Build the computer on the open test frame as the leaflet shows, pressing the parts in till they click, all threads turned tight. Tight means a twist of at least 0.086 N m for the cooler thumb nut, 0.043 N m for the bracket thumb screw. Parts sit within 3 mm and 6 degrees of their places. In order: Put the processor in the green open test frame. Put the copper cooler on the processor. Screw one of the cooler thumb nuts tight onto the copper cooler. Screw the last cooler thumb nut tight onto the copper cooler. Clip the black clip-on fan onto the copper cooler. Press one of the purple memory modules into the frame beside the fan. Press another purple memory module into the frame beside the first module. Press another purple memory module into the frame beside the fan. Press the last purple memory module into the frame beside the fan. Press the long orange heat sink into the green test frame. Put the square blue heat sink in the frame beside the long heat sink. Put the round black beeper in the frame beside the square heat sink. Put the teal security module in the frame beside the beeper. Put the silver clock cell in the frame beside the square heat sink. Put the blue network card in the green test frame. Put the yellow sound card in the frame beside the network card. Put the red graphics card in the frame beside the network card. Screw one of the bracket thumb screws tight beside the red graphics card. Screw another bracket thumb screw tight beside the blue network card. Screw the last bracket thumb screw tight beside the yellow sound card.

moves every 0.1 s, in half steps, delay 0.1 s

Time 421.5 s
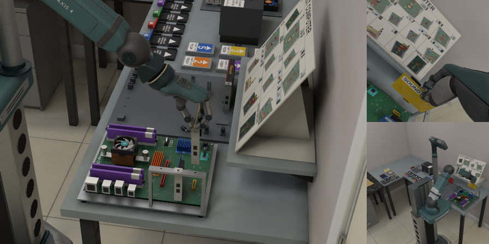C537 R509709523514599496598486483000t515539623i523550625m506551624e399613541

R503578489497498503500
R499580496
R499572498
R499554498
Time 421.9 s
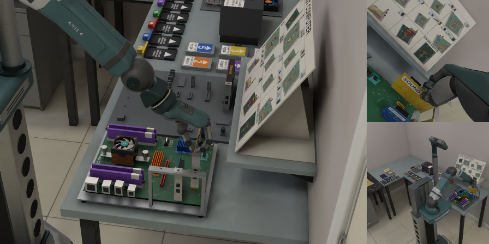C537 R509725520511599494598488485000t515539623i523550625m506551624e406620538

R497534499
R497516497
hold
hold
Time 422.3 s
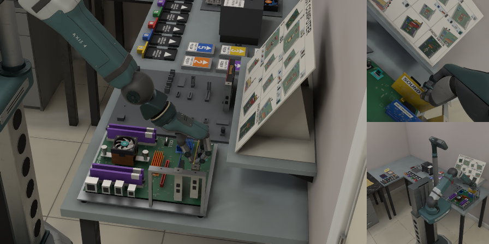C537 R509732520512599494598488485000t515539623i523550625m506551624e410624537

Ri499494498m500494497
hold
R500500500
R499502498
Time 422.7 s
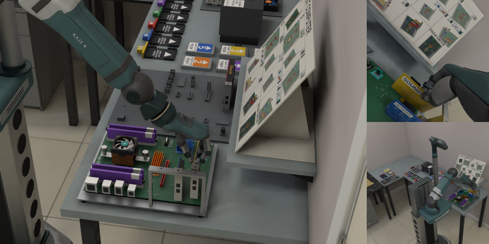C537 R509732520512599494598488485000t515538623i523550626m507551624e410624537

R499504498
R499506498
R500508500
R500510500
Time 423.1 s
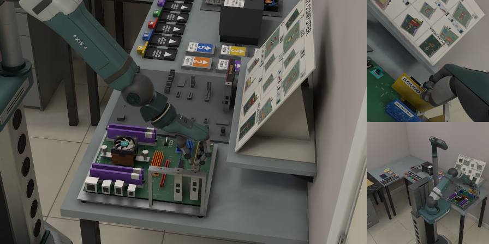C537 R509733519511599494598488485000t515538623i523550626m507551624e410625537

R500506500499500498500
hold
hold
R499504498t501514495i498492496m499493496
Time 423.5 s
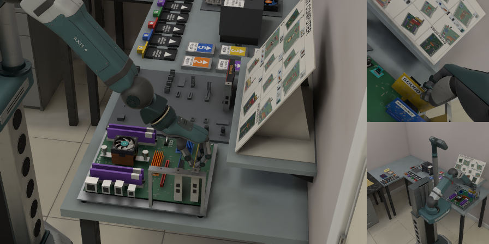C537 R509734519512599493598487485000t515538623i523550626m507551624e411626537

R499510496498500501500t503526488i496486493m498487492
R497514497t505537478i494481489m498482487
R497516499t505537478m497482488
R497520499501500502500i495480490m497481488
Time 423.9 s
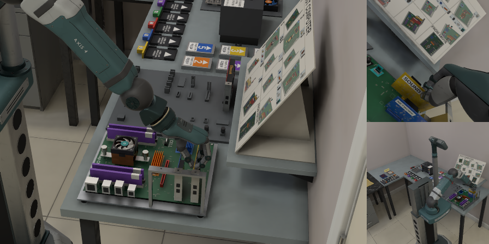C537 R509735519513599493598486485000t515540623i523550625m506550623e411626537

R497526499m498481488
R498530501
R498534501t506537478m498482489
R497536499
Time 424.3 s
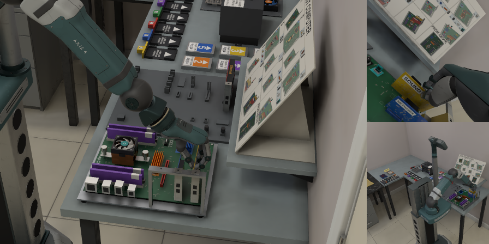C537 R509735519513599493598486485000t515540623i524550625m506550623e411627537

hold
hold
R498522501t504529485i495485492m499486492
R500510500t501510496i498495498m500495498
